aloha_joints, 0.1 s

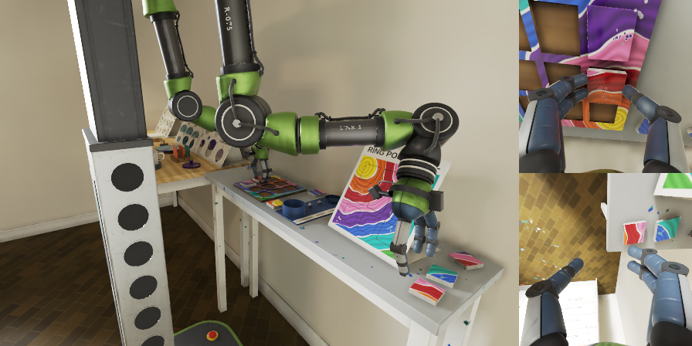R joints 47 -2 97 -34 -110 -56, 288 -530 120, 10 -14 -98, 99 9 9, 63, tips 0 -41 146, 12 39 147, -12 39 147. L joints -8 2 78 -38 -86 -78, 462 234 33, 0 -3 -100, 1 100 -3, 47, tips 0 32 145, 12 -32 147, -12 -32 147. Torso joints 837. Base. Camera -198 -737 420, 53 79 -30, 83 -56 0
[-0.133, 0.036, 1.358, -0.668, -1.505, -1.363, 0.38, 0.000, 0.032, 0.145, 0.012, -0.032, 0.147, -0.012, -0.032, 0.147, 0.815, -0.030, 1.693, -0.591, -1.912, -0.980, 0.50, 0.000, -0.041, 0.146, 0.012, 0.039, 0.147, -0.012, 0.039, 0.147, 0.837, 0.000, 0.000, 0.000]

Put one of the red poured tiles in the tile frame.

[-0.135, 0.043, 1.334, -0.669, -1.490, -1.350, 0.26, 0.000, 0.023, 0.143, 0.012, -0.024, 0.145, -0.012, -0.024, 0.145, 0.815, -0.030, 1.692, -0.591, -1.912, -0.980, 0.50, 0.000, -0.040, 0.145, 0.012, 0.040, 0.147, -0.012, 0.040, 0.147, 0.837, 0.000, 0.000, 0.000]
